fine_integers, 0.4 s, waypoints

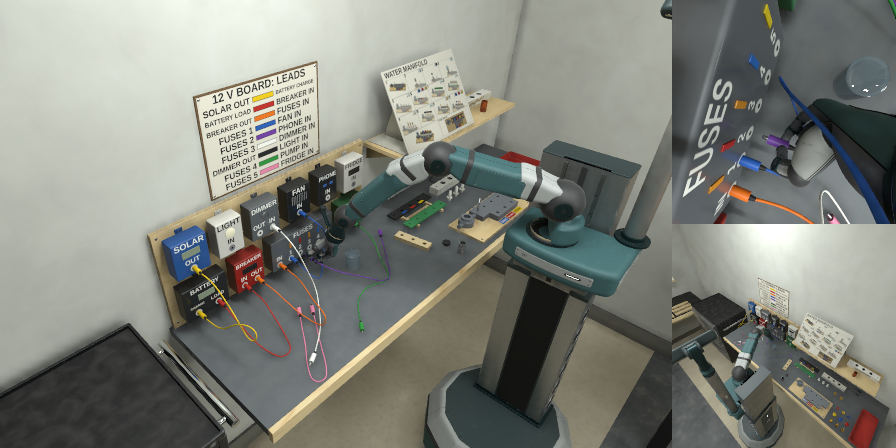R 391 -644 898, 67 -50 -54, -59 7 -80, 1, tips 17 35 106, 18 57 107, 7 46 62. Base. Camera 1275 307 1951, -60 -56 -57, -68 73 0
39117,-64430,89768,-14615,20616,-13128,147,1695,3482,10624,1850,5699,10749,651,4558,6239,0,0,0

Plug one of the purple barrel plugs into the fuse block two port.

39234,-65561,89371,-14517,20644,-13256,0,1849,4432,10224,1999,4901,10349,653,4561,6231,-7,-1,0
